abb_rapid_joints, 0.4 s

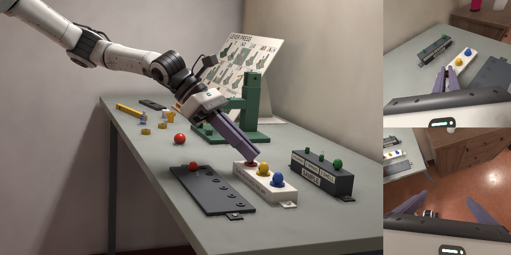R joints 57 124 -19 143 -61 79 44, 284 -359 319, 43 -3 -90, -16 -99 -4, 128. L joints 47 41 -62 93 -147 43 34, 650 154 49, 73 -30 -62, -38 -92 0, 9. Torso joints 341. Base. Camera 530 -786 325, -1 97 -24, 100 2 6
T_ROB_R: MoveAbsJ [57.1,123.7,-19.0,142.5,-61.1,78.6,43.8], vmax, fine, tool0;
T_ROB_R: g_MoveTo 128.0;
T_ROB_L: MoveAbsJ [47.2,40.6,-61.7,93.0,-147.0,42.6,33.8], vmax, fine, tool0;
T_ROB_L: g_MoveTo 9.4;
Set_torso [340.7];
Set_base [0.0,0.0,0.0];

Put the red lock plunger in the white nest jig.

T_ROB_L: MoveAbsJ [47.3,40.5,-61.8,92.8,-146.9,42.6,33.7], vmax, fine, tool0;
T_ROB_L: g_MoveTo 24.4;
Set_base [-0.2,0.0,0.0];
